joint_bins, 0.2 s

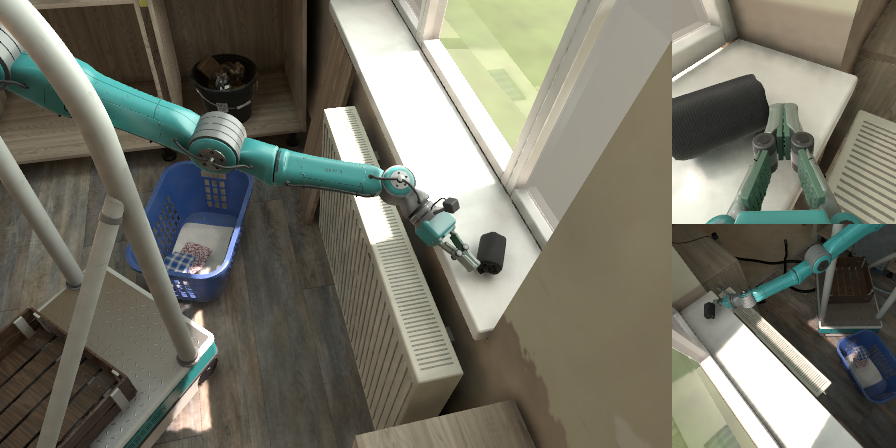R joints 64 61 24 -66 -40 -106, 614 -934 934, -19 -93 -32, -98 20 0, 0. Camera -91 -977 1813, 56 30 -77, 53 -85 5

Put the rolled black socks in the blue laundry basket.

128 120 145 141 129 110 0
